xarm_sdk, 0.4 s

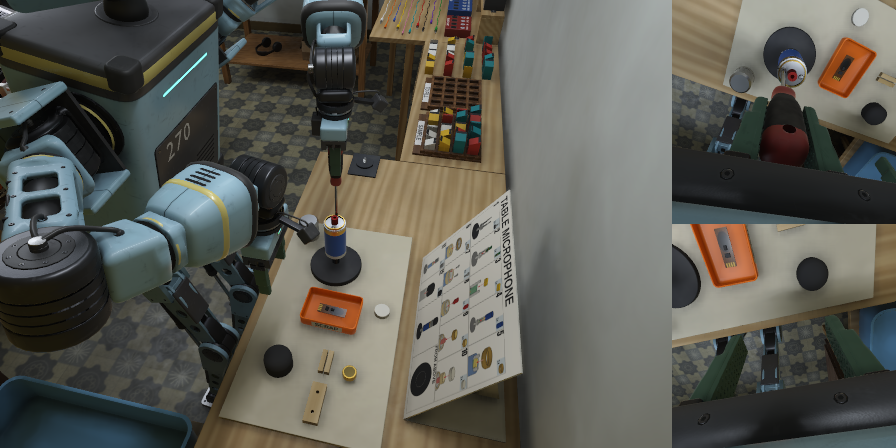R 334 -218 252, 0 -1 -100, 3 -100 1, 74. L 395 27 323, 0 0 -100, 17 -99 0, 31. Base. Camera 582 -687 889, -18 68 -71, 97 24 -2
right.set_servo_cartesian([333.9, -217.9, 251.6, 179.2, 0.1, 1.6])
right.set_gripper_position(575)
left.set_servo_cartesian([394.8, 26.6, 322.7, -180.0, 0.0, 9.7])
left.set_gripper_position(243)
base.move(0.0, 0.0, 0.0)

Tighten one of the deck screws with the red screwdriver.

right.set_servo_cartesian([334.3, -218.0, 251.4, 179.2, 0.1, 1.6])
left.set_servo_cartesian([397.0, 25.8, 319.6, -180.0, -0.6, -41.9])
left.set_gripper_position(0)
base.move(-0.1, -0.1, 0.0)
